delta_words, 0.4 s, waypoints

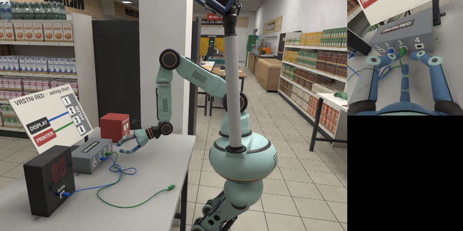R -263 525 1176, -91 37 -19, 18 76 62, 27, tips 0 -21 147, 18 11 147, -19 11 147. Base. Camera 599, 1 29 96, 100 -2 0

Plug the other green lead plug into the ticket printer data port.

R right 28 up 38 near 4 tipaway 26 ccw 12 tipright 4 open 1t500500500i500500499m500500500 B500500500
